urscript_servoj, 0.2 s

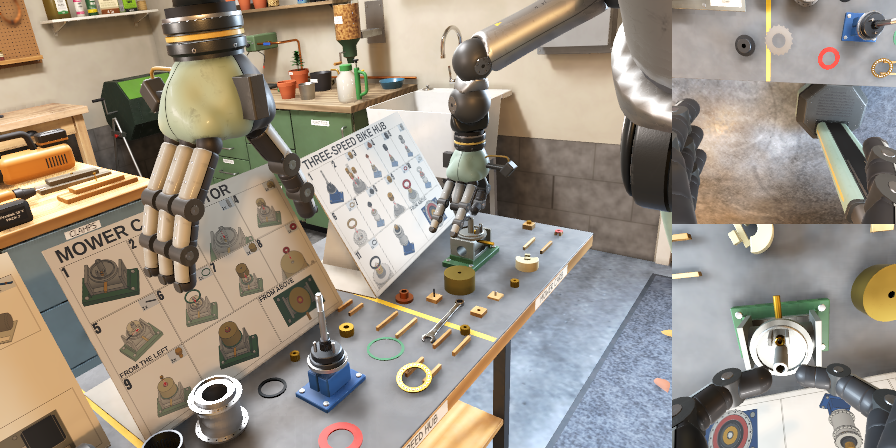R joints 111 39 -126 99 -65 12 57, 545 -256 98, 1 0 -100, -1 100 0, 17, tips 0 -18 129, 23 102 129, 0 16 131, -23 102 129. L joints 2 137 11 120 -71 45 -138, 386 398 360, -1 0 -100, 0 -100 0, 126, tips 0 76 145, 23 -74 147, 0 -74 147, -23 -74 147. Torso joints 797. Base. Camera 23 641 535, 66 -65 -39, -73 -68 -11
servoj([1.9328, 0.6795, -2.1975, 1.7366, -1.1376, 0.2015, 1.0010]) # right
rq_move(221) # right
set_thumb([0.000, -0.018, 0.129]) # right
set_index([0.023, 0.102, 0.129]) # right
set_middle([0.000, 0.016, 0.131]) # right
set_ring([-0.023, 0.102, 0.129]) # right
servoj([0.0358, 2.3917, 0.1882, 2.1026, -1.2452, 0.7929, -2.4113]) # left
rq_move(0) # left
set_thumb([0.000, 0.076, 0.145]) # left
set_index([0.023, -0.074, 0.147]) # left
set_middle([0.000, -0.074, 0.147]) # left
set_ring([-0.023, -0.074, 0.147]) # left
set_torso([0.797])
set_base([0.000, 0.000, 0.0000])

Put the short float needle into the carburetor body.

servoj([1.9500, 0.6824, -2.1906, 1.7502, -1.1524, 0.2115, 0.9961]) # right
rq_move(222) # right
set_index([0.023, 0.103, 0.129]) # right
set_ring([-0.023, 0.103, 0.129]) # right
servoj([0.0369, 2.3912, 0.1877, 2.1032, -1.2456, 0.7928, -2.4114]) # left
set_base([0.000, 0.000, -0.0001])
